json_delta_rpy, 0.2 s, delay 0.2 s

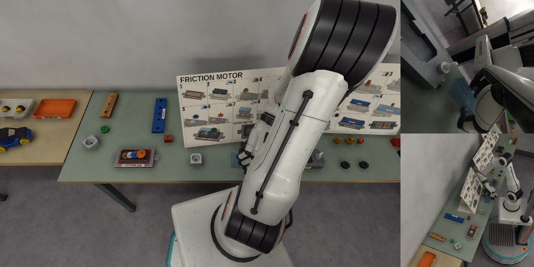R 291 -125 798, 14 45 -88, -95 31 0, 31, tips 23 30 157, 23 102 157, 9 62 105, -14 57 94, -30 55 84. Camera 8 136 1523, 53 -15 -83, -28 -96 0

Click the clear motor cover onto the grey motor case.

{"arm": {"grip": 0.11, "thumb": {"thumb_x": 0.8, "thumb_y": 6.8, "thumb_z": -1.6}, "index": {"index_x": 1.5, "index_y": -5.5, "index_z": -1.5}, "middle": {"middle_x": 0.0, "middle_y": 0.1, "middle_z": -3.0}, "ring": {"ring_x": 0.0, "ring_y": 0.0, "ring_z": -1.5}, "little": {"little_x": 0.4, "little_y": 0.4, "little_z": -2.0}}}
